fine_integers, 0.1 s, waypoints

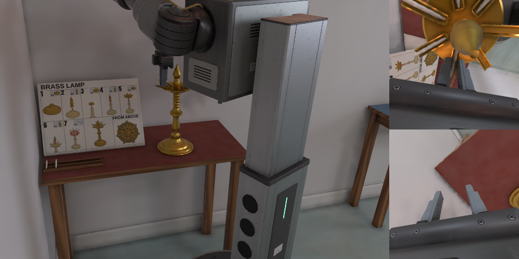R 466 -362 866, 31 -8 -95, -61 75 -26, 46. L 470 -17 1005, 1 2 -100, -92 38 0, 14. Base. Camera -706 910 1496, 66 -62 -42, -67 -74 4
46596,-36167,86583,-9926,26877,-2604,4623,47008,-1715,100507,-17335,25950,247,1359,0,0,0

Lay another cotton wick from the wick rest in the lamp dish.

46582,-36137,86608,-9927,26878,-2605,4623,47757,787,105650,-18398,24970,93,1359,-8,-1,9
